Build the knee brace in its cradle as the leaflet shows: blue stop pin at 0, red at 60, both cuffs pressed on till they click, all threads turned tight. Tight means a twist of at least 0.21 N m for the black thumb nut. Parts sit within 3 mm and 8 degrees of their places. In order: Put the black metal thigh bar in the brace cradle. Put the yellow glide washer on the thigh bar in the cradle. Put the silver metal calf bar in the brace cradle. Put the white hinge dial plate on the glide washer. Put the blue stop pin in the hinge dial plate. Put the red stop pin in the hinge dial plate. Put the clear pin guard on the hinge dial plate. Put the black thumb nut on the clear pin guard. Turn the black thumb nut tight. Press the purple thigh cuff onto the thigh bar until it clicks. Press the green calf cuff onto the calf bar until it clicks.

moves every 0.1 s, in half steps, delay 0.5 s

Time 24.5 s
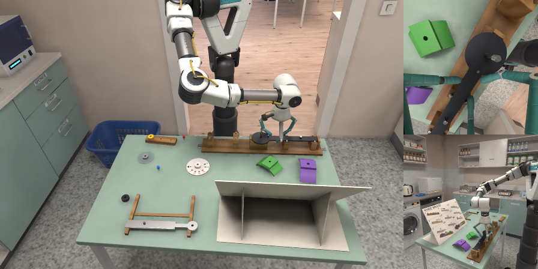C539 R571709484500600505509495599047t500471667i525515667m473516668e486619460

R370432490497524501500
R353444489499526502500
R344458490498528504500e343464502
R342470491498530504500e338464515
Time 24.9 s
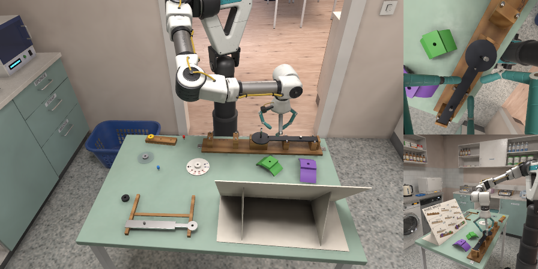C539 R568698483500600505512495599046t500471667i525515667m474515668e484614457

R341478493498530504500e332466530
R340484495499528502500e327466548
R339490496499528502500e325462562
R340494501499526502500e328456576
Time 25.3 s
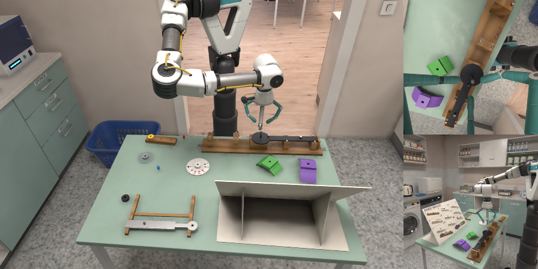C539 R548687481501600504524496597047t500470667i526515668m474515668e466609454

R340498505498526504500e329450590
R339500507498526504500
R339502512499524502500
R339504518499524502500
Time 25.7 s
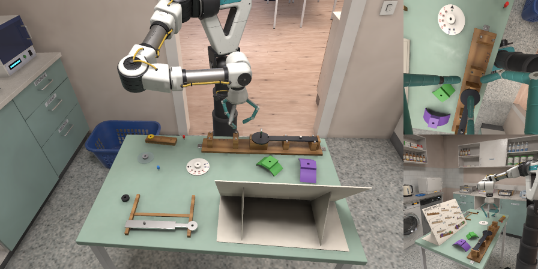C539 R522684480500600503540497592047t500470667i526515668m474515668e440603458

R340508525499522502500
R343510530499522502500
R344514537499522502500
R346516543499522502500
